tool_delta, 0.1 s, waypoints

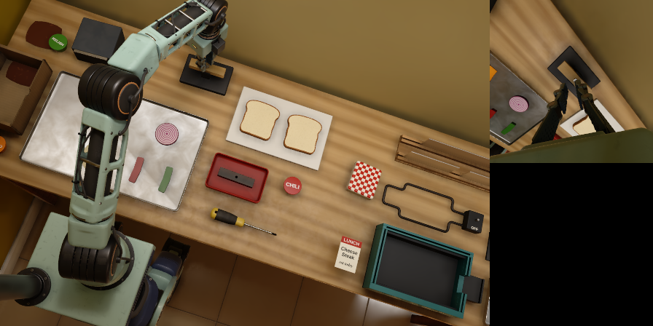R 24 1214 623, 0 100 0, 69 0 73, 20. Base. Camera 1327, 11 96 25, 99 -11 0

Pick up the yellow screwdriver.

R486465484500500499500 B500500500
